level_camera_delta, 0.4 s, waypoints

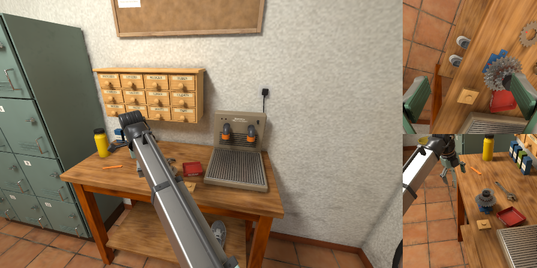R -249 419 600, -4 97 22, -25 -22 94, 96. Base. Camera 606, 0 41 91, 100 0 0

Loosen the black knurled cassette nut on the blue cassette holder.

R538511563498597531500 B500500500
